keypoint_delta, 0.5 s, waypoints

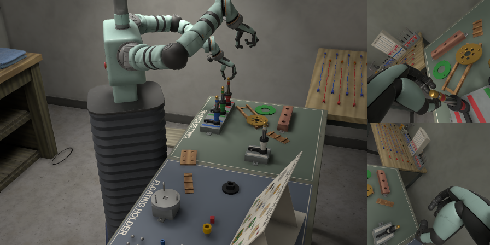R 227 560 1579, 0 100 0, 98 0 18, 14, tips 14 21 91, 14 58 92, 5 36 62. L 202 870 2022, -1 100 0, -100 -1 4, 19, tips 12 -23 104, 20 -56 106, 6 -55 105. Base. Camera 1952, -2 49 87, 100 3 0

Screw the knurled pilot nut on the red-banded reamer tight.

R501500500494500499503500501t500499500i500500500m500500500 L500500499524500477479499527t500495500i500507499m500504500 B500500500
